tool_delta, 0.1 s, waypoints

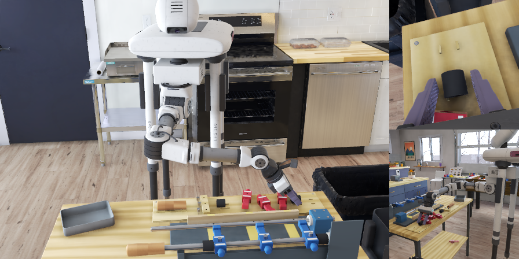R 357 821 1297, 64 77 5, 7 0 -100, 45. Base. Camera 1670, -1 39 92, 100 2 0

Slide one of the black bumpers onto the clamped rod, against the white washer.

R500500500501501501476 B500500500
